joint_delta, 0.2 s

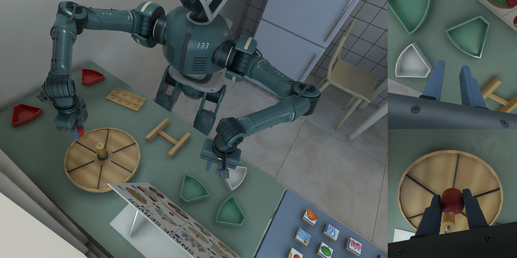R joints 113 27 -117 69 114 -83 108, 570 -196 162, 1 0 -100, -95 -31 -1, 31. L joints 113 49 -107 90 -75 91 -135, 500 277 181, 1 -1 -100, 11 -99 1, 24. Torso joints 323. Base. Camera 896 265 870, -59 -12 -79, -38 91 14

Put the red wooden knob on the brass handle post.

R504433521470518486540469 B500500500
